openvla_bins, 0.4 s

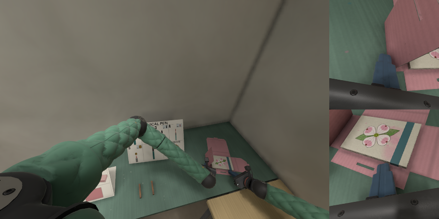R 455 436 872, -31 3 95, 92 -26 31, 0. L 297 403 914, 26 3 97, 94 22 -26, 0. Base. Camera 909, 0 -77 -64

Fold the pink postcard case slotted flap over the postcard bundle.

128 128 128 128 128 128 0 135 119 119 128 128 128 0 128 128 128
